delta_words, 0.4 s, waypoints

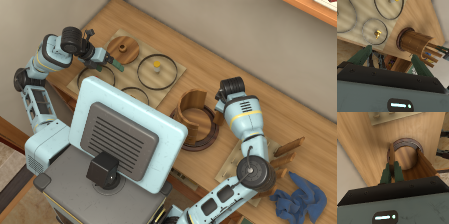R 228 1158 478, 3 100 5, -54 6 -84, 10. L -232 1075 615, 49 87 -3, 84 -48 -27, 110. Base. Camera 2292, 0 93 37, 100 0 0

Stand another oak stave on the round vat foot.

R left 43 down 3 away 60 cw 16 close 10 L right 0 tipaway 0 B500500500
